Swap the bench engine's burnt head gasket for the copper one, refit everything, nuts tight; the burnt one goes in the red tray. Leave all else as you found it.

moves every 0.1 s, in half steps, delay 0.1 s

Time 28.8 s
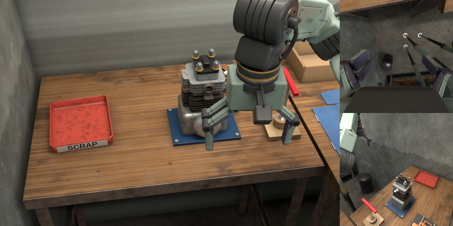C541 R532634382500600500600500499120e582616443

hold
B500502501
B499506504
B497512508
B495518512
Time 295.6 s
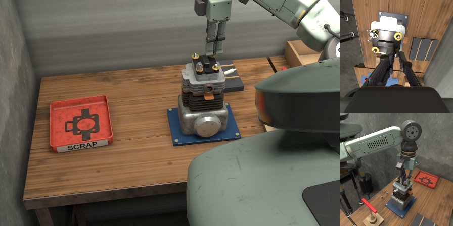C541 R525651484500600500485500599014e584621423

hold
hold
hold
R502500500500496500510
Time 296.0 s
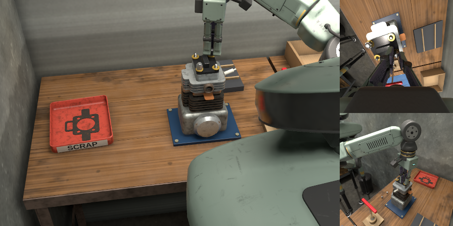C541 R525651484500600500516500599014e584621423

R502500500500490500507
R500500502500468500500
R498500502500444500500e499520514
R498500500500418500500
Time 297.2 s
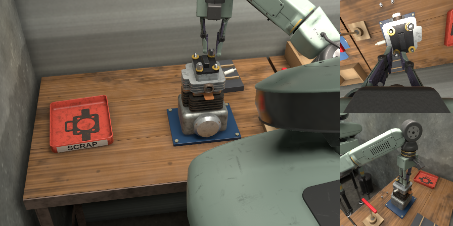C541 R525651484500600499400500499021e583630429

R500500500500386500500e500498498
R500500500500386500500e500498500
R500500500500388500500e500500500
R500500500500388500500e500500500
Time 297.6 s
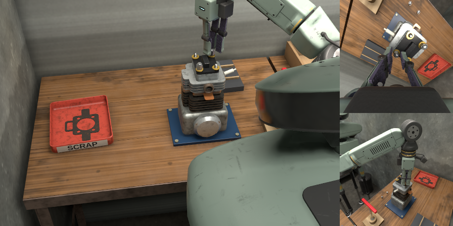C541 R525651484500600500434500425021e584630429

R500500500500388500500e500500500
R500500500500386500500e500500500
R500500500500388500500e500500500
R500500500500386500500e500500500
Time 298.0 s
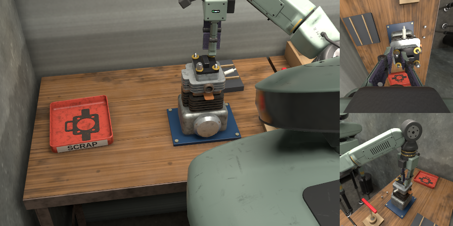C541 R525651484500600500510500401021e584630429

R500500500500386500500e500500498
R500500500500386500500e500500498
R500500500500388500500e500500498
R500500498500388500500e502500498
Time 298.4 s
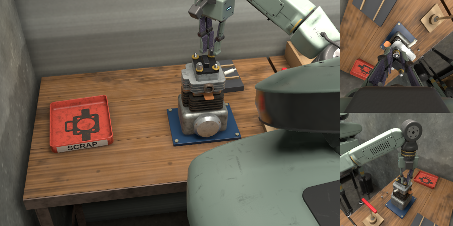C541 R525651484500600500581500441021e583630429

R500500498500388500500e502500498
R500500498500394500500e502500498
R502500498500406500488
R502500500500440500500e502500498
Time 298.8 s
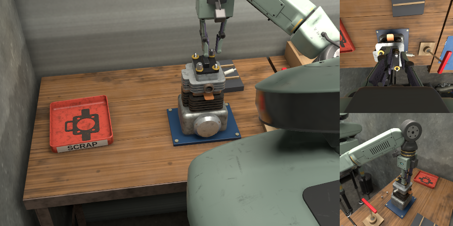C541 R525651484500600500599500517021e584630429

R500500500
R500500500500518500500
R500498500500552500500
R500500500500582500500
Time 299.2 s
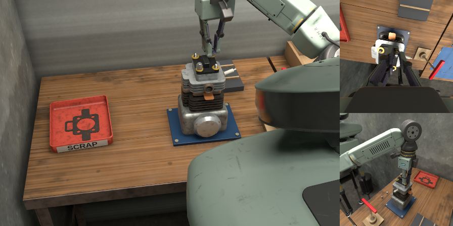C541 R525651484500600499597500524014e584630428

R500500500500604500494
R498500500500612500500
R498500500500614498500
R500500502500614498500
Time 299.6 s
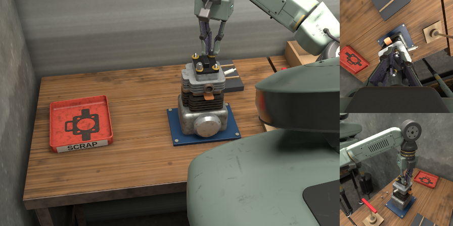C541 R525651484500600500587500451014e584626426

R500500502500610500500
R500500502500614500500e497490493
R500500502500614500500e498496498
R500500502500612500500e500502502
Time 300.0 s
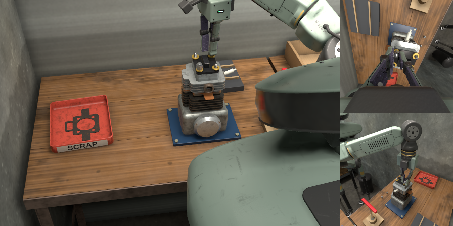C541 R524651484500600500523500403013e583622424

R500500502500614500500
R502500502500612500500e500502502
R502500502500614500500
R502500502500616500500e502506502
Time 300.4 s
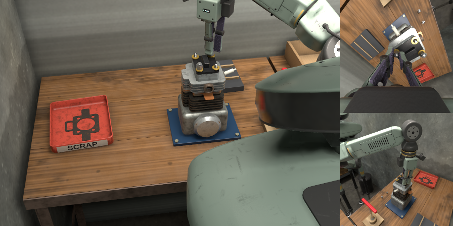C541 R524651484500600499444499417013e583621423

R502500502500614500500
R502500502500614500500e500500500
R503500503500614498500e500500498
R503500503500612498500e500502502
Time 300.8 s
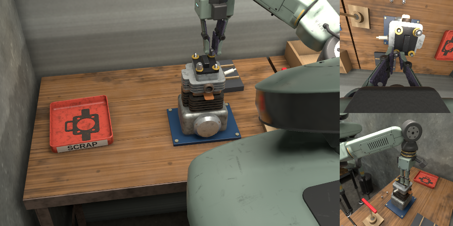C541 R525651485499600499401499487013e583621423

R504500501500614498500e502500498
R502500500502614500500e502502500
R502500500500614500500e502500498
R502500500500614500500e502502500
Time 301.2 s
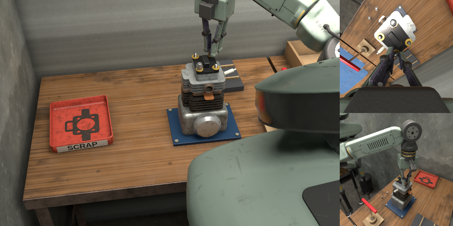C541 R525651485500600500423500564013e584622423

R502500500500614498500e500498498
R502500498500614498500
R502500498500604500500e500486490
R502500500500570500500
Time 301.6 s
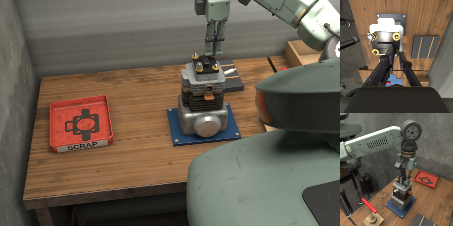C541 R525651484500600500495500600014e584621423

R502500500
hold
hold
R502500500500498500510
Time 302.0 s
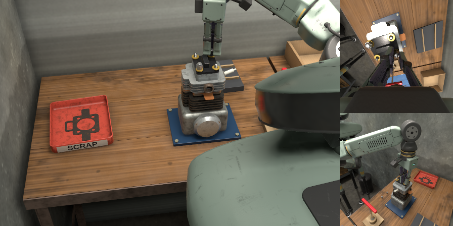C541 R525651484500600500516500599013e584620422

R502500500500490500508
R500500500500468500500
R498500502500444500500
R498500502500418498500
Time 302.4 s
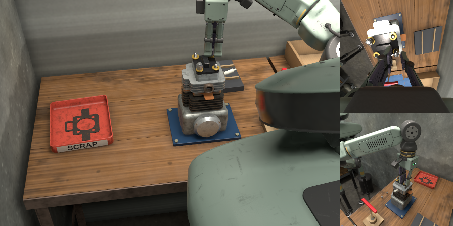C541 R525651484500600500500500600022e584620422

R498500500500396498500e502530519
R498500500500388500500
R498500500500388500500
R498500500500388500500
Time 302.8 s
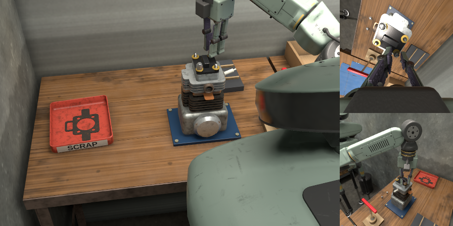C541 R525651484500600500432500573022e584626426

R498500500500388500500
R500500500500386500500
R500500500500386500500e499508504
R500500500500388500500e500498498
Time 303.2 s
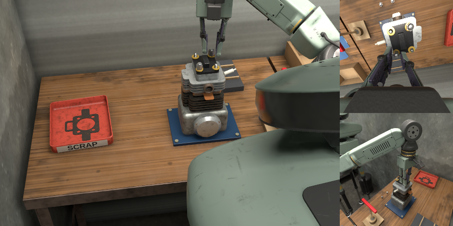C541 R525651484500600500400500498022e584630429

R500500500500388500500e500498498
R502500500500388500500e500500500
R502500500500386500500e500500500
R500500500500386500500e500500500
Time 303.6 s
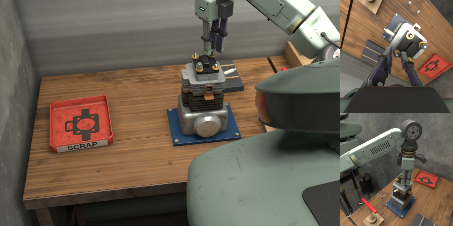C541 R525651484500600500433500426022e584630429

R500500500500386500500e500500500
R500500500500388500500e500500500
R500500500500388500500e500500500
R500500500500388500500e500500500
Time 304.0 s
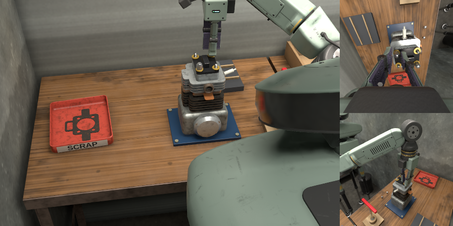C541 R525651484500600500510500401022e583630429

R500500500500386500500e500500500
R500500500500386500500e500500500
R498500498500386500500e500500500
R498500498500386500500e502500498
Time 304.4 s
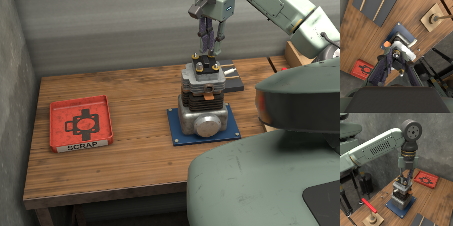C541 R525651484500600500581500441022e584630429

R500500498500386500500e502500498
R502500498500392500500e502500498
R502502498500406500486e502502500
R500500500500438500500
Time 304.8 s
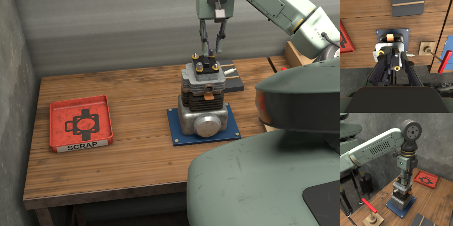C541 R525651484500600500599500516022e584630429

R500500500500480500500
R500500500500538500500
R500502500500586500500
R500500500500608500500
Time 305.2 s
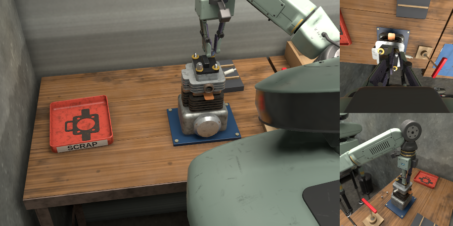C541 R525651484500600500599500515014e584630429

R498500502500614500500e500470482
R500500502500612500500
R500500502500616500500
R500500502500614500500
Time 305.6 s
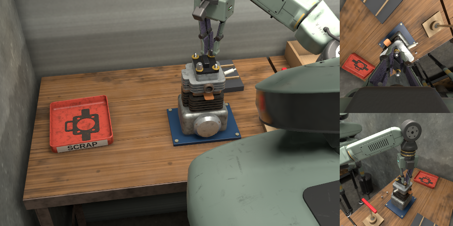C541 R524651484500600500578500437014e584625425

R500500502500614500500e497488493
R500500502500612498500
R500500502500616500500e497502503
R502500502500612500500
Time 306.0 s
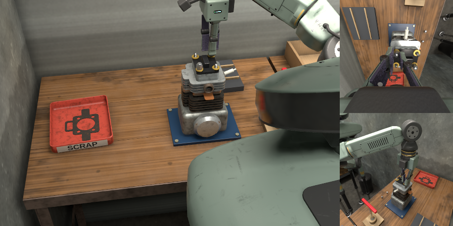C541 R524651484500600500506500400014e583621423

R502500502500614500500e500502502
R502500502500614500500e500500502
R502500502500614500500e499504504
R502500502500612500500e500500500
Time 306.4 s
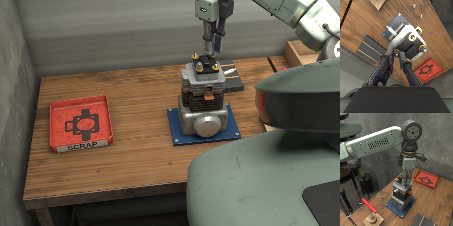C541 R524651485500600500430500429014e583621423

R502500502500614500500e500502502
R503500503500614500500e500500500
R504500501500612500500e501496496
R504500501500614498500e500498498
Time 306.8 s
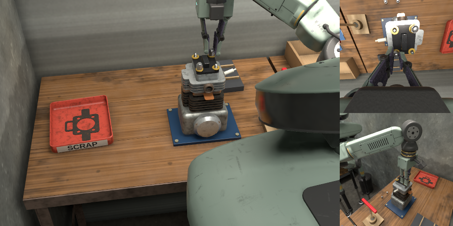C541 R525651485499600499400500503014e583622424

R502500500500612498500
R502500500500588500500e502504502
R502500500500566500500e503510505
R502500500500546500500
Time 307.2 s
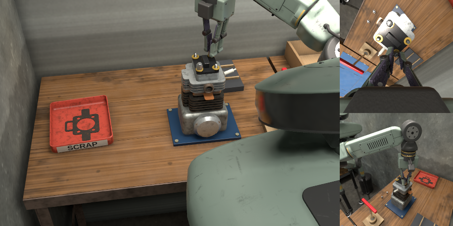C541 R525651485500600500427500568014e584621423

R502500500500538498500
R502500500500532498500
R502500500500528500500
R502500500500518500500
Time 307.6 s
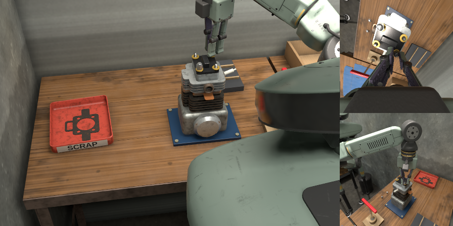C541 R525651485500600499448500585014e583621423

hold
hold
R502500500502498500510
R502500500502488500507
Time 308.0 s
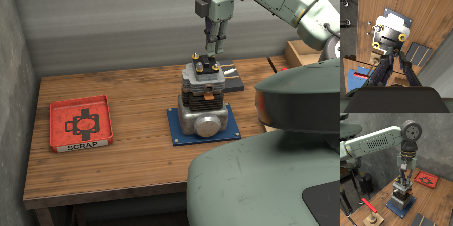C541 R525651485500600499452500588014e583620422

R500500502500458498500
R500500502500428498500
R498500502500412500500
R500500502500410500500
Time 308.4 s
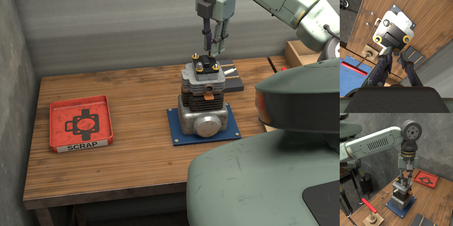C541 R525651485500600500424500565021e584622424

R497500503500410500500
R497500503500414500500
R498506502500446500500
R500510500500476500500
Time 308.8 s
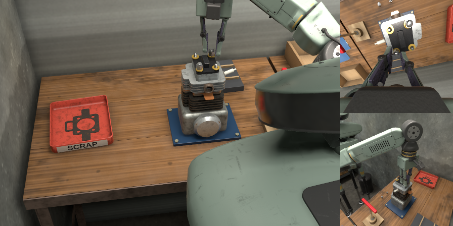C541 R525651485500600500400500508021e583626427

R500508500
R500502500500498500500
hold
R500500500500500500479
hold
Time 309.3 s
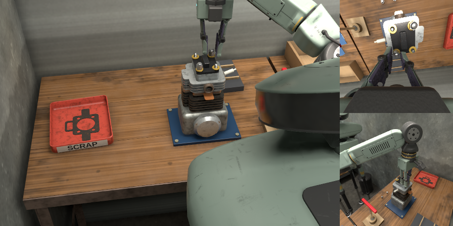C541 R525652485500600500400500502021e584628427

hold
hold
hold
hold
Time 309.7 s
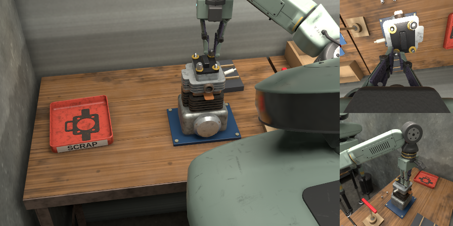C541 R525652485500600500400500503014e584628427

R500500498500504500500
R500500498500512500500
R502500498500518500500
R502500498500518500500
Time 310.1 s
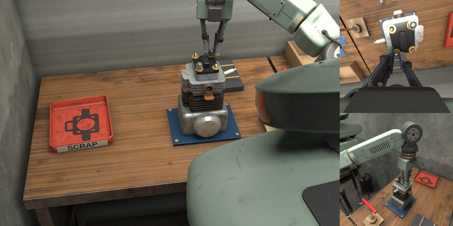C541 R525652485500600500400500506013e584627427

R502500500498516500500
R500500500498516500500
R500500498500516498500
R500500498500516498500
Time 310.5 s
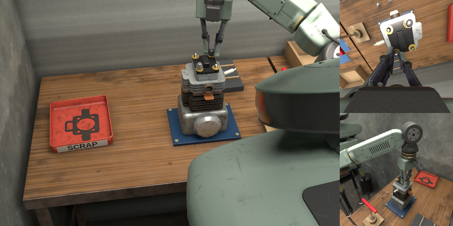C541 R525652485500600499402500517014e584627427

R502500498500516500500
R502500500500518500500
R502500500500518500500
R502500500500516500500
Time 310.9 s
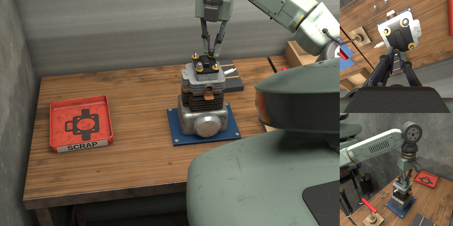C541 R525652485500600500404500528014e584626426

R502500500500516500500
R502500500500516500500
R500500500500516500500
R500500498500516500500e502502502
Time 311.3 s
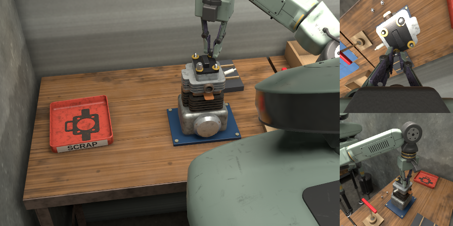C541 R525652485500600500408500539015e584625425

R500500498500512500500
hold
hold
R500500500498502500510
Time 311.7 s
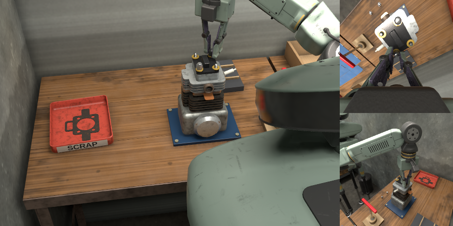C541 R525652485500600500411500546015e584625426

R500500500500502500506
hold
R500500500500500500500
R500500500498494500500
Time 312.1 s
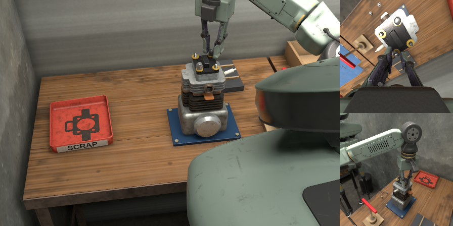C541 R525652485500600500411500546021e584625426

R500500500500468500500
R498500502500444500500
R498500502500454500500
hold
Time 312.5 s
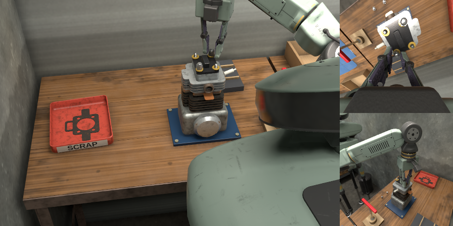C541 R525652485500600500404500526021e584626427

hold
R500500498500500500479
hold
hold
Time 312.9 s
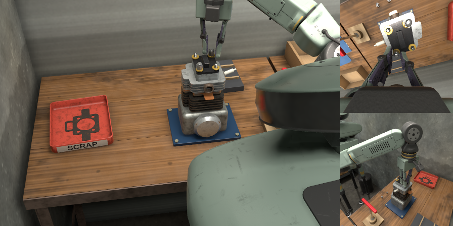C541 R525652485500600500402500519021e584627427

hold
hold
hold
hold
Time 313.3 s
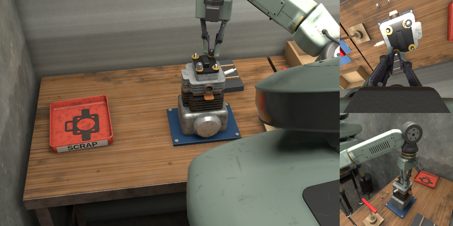C541 R525652485500600500402500518014e584627427

R500500500500502500500
R500500500500504500500
R502500500500506500500
R502500500500508500500
R502500500500508500500
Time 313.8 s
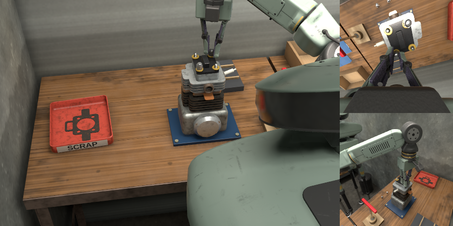C541 R525652485500600500402500520014e584627427

R502500500500506500500
R502500500500506500500
R502500500500508500500
R502500500500508498500
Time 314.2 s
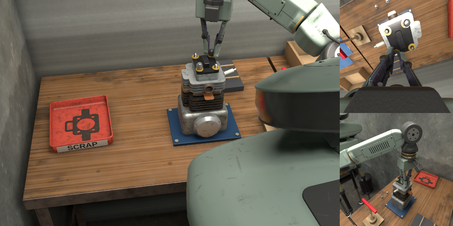C541 R525652485500600500403500524014e584627427

R502500500500508498500
R502500500500508500500
R502500500500506500500
R502500500500506500500
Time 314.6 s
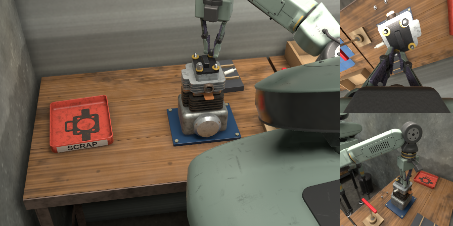C541 R525652485500600500404500528014e584626426

R502500500500508500500
R502500500500508500500
R502500500500506500500
hold
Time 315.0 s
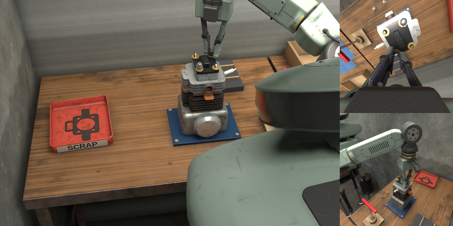C541 R525652485500600500405500532014e584626426

hold
R502500500500504500500
R502500500500508500500
R502500500500508498500
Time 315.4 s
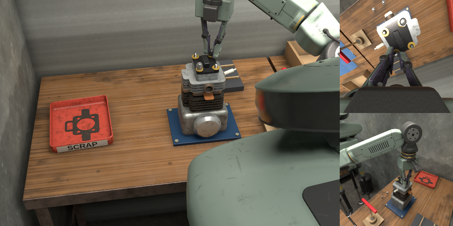C541 R525652485499600500406500534014e584626426

R502500500500508498500
R502500500500508500500
R502500500500508500500
R502500500500508500500
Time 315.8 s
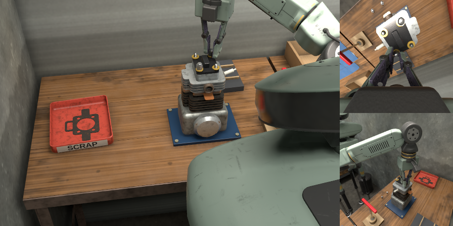C541 R525652485500600500408500538015e584626426

R502500500500508500500
R502500500500506500500
R500500500500506500500
R500500500500508500500
